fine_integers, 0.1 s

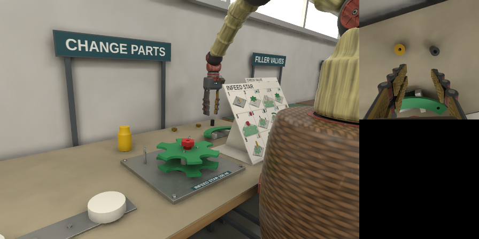R 512 -588 917, -1 2 -100, -61 -79 -1, 49. Base. Camera 182 525 1140, 41 -88 -23, -90 -43 2
51174,-58805,91673,-29567,10132,198,4854,0,0,0

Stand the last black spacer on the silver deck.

51599,-63135,90137,-29961,9392,55,4853,17,5,1
